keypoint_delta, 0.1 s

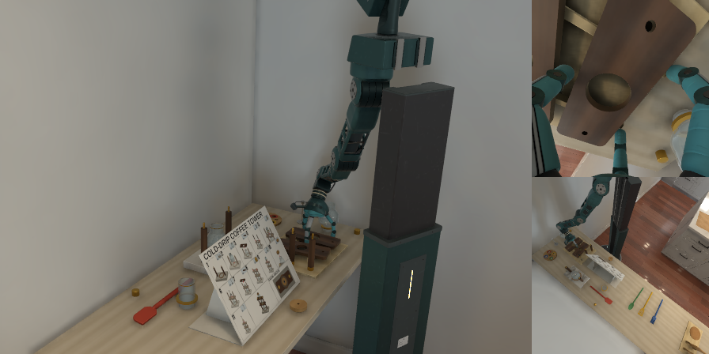R 229 1055 2167, 0 100 0, 50 0 86, 126, tips 0 -71 153, 62 36 152, -62 36 152. Base. Camera 1094, 1 35 94, 100 -3 0

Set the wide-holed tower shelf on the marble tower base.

R500500501504499508496500488t500507500i495497500m504498500 B500500500
